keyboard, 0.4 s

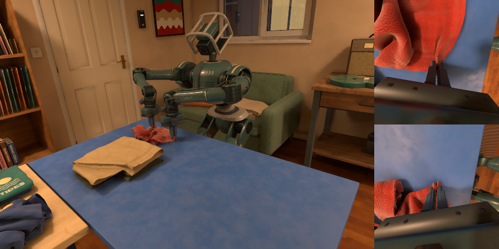R -234 516 1282, -1 100 -1, 56 1 83, 6. L -101 516 1116, -1 100 -1, 91 1 43, 6. Base. Camera 1311, -2 37 93, 100 6 0

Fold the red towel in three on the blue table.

R> r33 e4 x6 L> d2 r33 s1 q3
